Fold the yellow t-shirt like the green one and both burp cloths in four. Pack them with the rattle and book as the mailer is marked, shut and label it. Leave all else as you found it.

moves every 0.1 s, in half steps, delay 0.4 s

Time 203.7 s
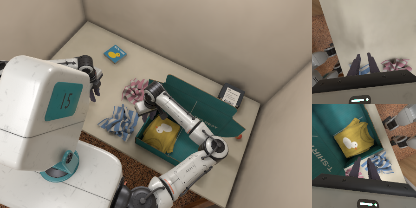C561 R520765372498600503412500452025e572699316 L457775401504600499542499591027e383703381

R474526538502464501500 L546510494500486500500e540500502
R474530535502464501500 L546510494501486498500
R479534529502464501500 L543512492501486498500
R484538525503464500500 L538518488500486500500
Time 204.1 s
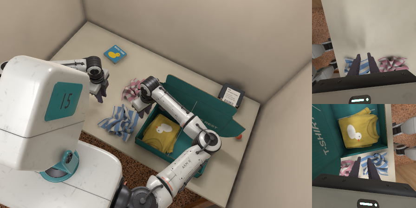C561 R515768379497600502429499430025e566700322 L467776400505600498533500594027e392704382

R490550520503464500500 L533528489500488500500
R492560514502466501500 L526540489500488500500
R496556509502472501500 L516544492500490500500
R499546504502480501500e490514503 L508538496501494498500
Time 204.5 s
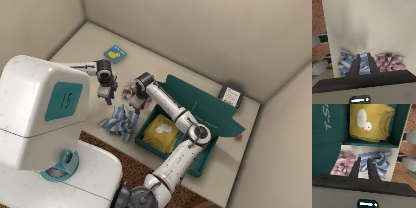C561 R510774386496600502448499414025e560703326 L475778399505600499524500597027e399705382

R499526502500490500500 L504522498
L501508498
L500500500500500500500
R501500498 L500500500
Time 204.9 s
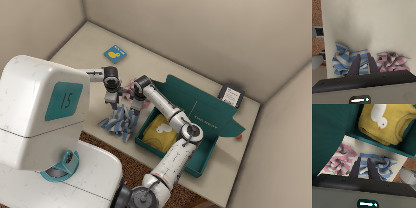C561 R508787390495600501474500404025e555709329 L481787396505600499514501599027e406710380

hold
R500508500 L501508498
R500516500 L501516498
R498520499 L500520500
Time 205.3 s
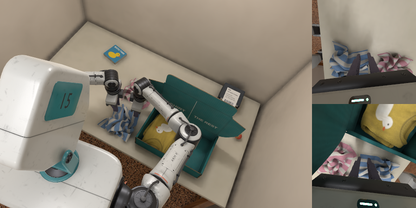C561 R508789389495600501476499403025e555709329 L482789396505600499513500599027e406710380

R497520500 L500520500
R497518500 L501518498
R498518499 L503518500
hold
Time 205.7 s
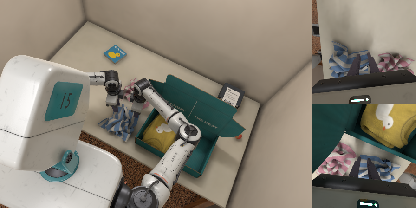C561 R508791389495600501476499403025e555710329 L482791396505600499513500599027e406711379

R500506500 L500506500500500500497
hold
R500506500500500500494 L500506500500500500492
hold
